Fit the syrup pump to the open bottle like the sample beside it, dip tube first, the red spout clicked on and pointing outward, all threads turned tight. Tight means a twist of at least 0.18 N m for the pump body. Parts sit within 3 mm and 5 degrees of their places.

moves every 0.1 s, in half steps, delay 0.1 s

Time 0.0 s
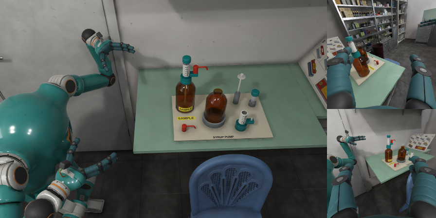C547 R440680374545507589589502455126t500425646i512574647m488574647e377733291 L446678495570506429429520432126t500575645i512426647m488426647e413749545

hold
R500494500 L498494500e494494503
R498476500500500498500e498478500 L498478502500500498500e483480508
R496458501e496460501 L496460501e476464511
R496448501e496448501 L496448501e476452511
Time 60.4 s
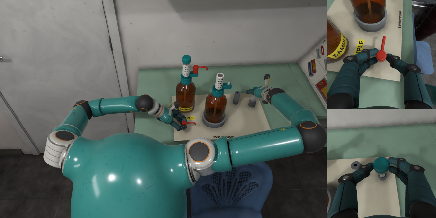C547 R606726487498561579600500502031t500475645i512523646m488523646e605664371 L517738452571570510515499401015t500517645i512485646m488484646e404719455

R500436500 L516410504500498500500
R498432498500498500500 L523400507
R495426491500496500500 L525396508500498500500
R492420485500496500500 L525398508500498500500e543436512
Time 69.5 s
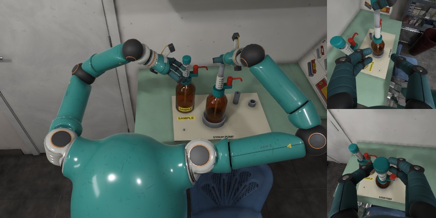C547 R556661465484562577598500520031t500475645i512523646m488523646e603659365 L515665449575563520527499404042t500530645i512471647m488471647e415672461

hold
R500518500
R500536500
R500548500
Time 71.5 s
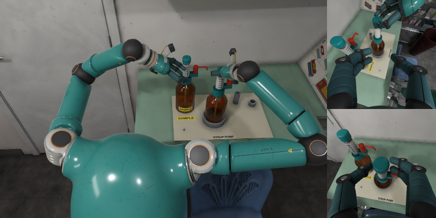C547 R555677464484562577598500520040t500470645i512527647m488528646e604664360 L515665449575563520527499404042t500530645i512471647m488471647e415672461

Rm500506500
hold
R500498498
R504490486
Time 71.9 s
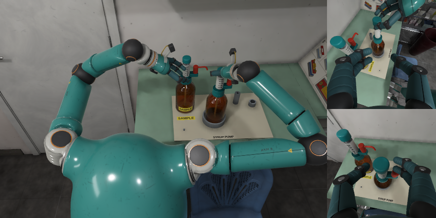C547 R555677464484562577598500520053t500465645i512534646m488534646e604664360 L515665449575563520527499404042t500530645i512471647m488471647e415672461

R508478471
R514464456
R524458445
R538456443
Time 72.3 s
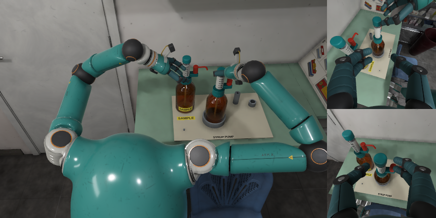C547 R558671457484562577598500520053t500464645i512535646m488535646e604666355 L515665449575563520527499404042t500530645i512471647m488471647e415672461

R550460446
R553464451
R548470458e499524482
R536476471
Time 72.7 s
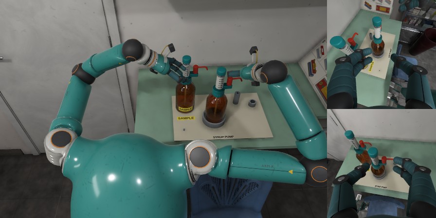C547 R569662446484562577598500520053t500464645i512535646m488535646e604671347 L515665449575563520527499404042t500530645i512471647m488471647e415672461

R525484481
hold
R502498498
R500500500
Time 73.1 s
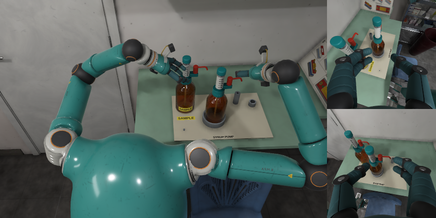C547 R573659442484562577598500520053t500464645i512535646m488535646e603674346 L515665449575563520527499404042t500530645i512471647m488471647e415672461

hold
hold
hold
hold
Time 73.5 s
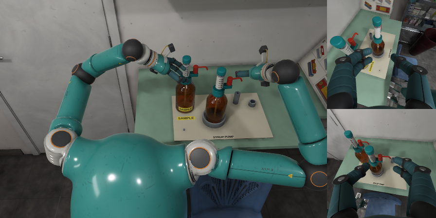C547 R573659442484562577598500520053t500464645i512535646m488535646e603674346 L515665449575563520527499404042t500530645i512471647m488471647e415672461

hold
hold
hold
hold
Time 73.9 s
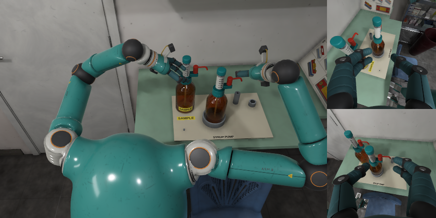C547 R573659442484562577598500520053t500464645i512535646m488535646e603674346 L515665449575563520527499404042t500530645i512471647m488471647e415672461

done
